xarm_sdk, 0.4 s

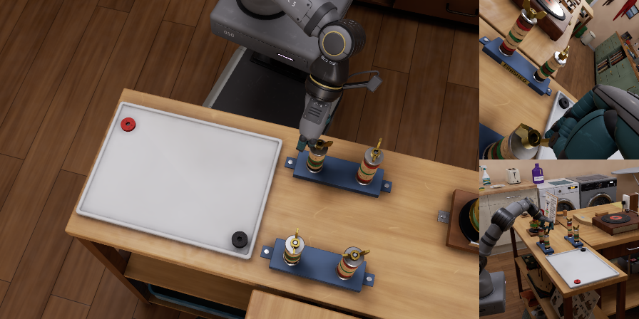R 458 285 135, 0 -1 -100, 100 -1 0, 0, tips 18 37 68, 15 39 104, 5 37 63. Base. Camera 920 394 1107, -35 -20 -92, -45 89 -2
arm.set_servo_cartesian([458.2, 285.3, 134.7, 179.9, 0.5, 89.2])
arm.set_gripper_position(0)
arm.move_thumb(18.3, 36.9, 67.7)
arm.move_index(14.7, 39.3, 104.4)
arm.move_middle(4.9, 36.7, 62.7)
base.move(0.0, 0.0, 0.0)

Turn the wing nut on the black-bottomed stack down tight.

arm.set_servo_cartesian([424.1, 307.8, 135.0, 179.9, 0.5, 89.2])
arm.move_thumb(18.0, 37.1, 67.8)
arm.move_index(14.7, 39.7, 105.1)
arm.move_middle(4.9, 36.2, 62.7)
base.move(0.0, -0.1, 0.0)
